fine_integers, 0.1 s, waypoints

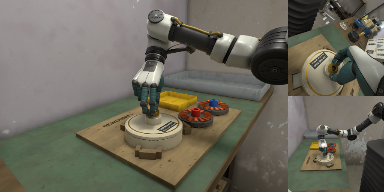R 430 -345 104, 1 0 -100, -5 100 0, 30, tips 14 22 125, 24 68 125, 5 67 125, -10 43 56, -22 42 51. Base. Camera 231 122 295, 42 -86 -29, -90 -43 -3
43020,-34521,10412,-860,31297,-26,3005,1359,2223,12467,2396,6778,12488,546,6678,12502,-1028,4329,5596,-2199,4175,5093,0,0,0

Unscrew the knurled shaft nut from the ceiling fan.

42827,-34363,10336,1740,31353,11,3834,1459,1823,12467,2396,7378,12488,546,7378,12502,-1028,4129,5796,-2199,4075,5293,-21,-43,-2
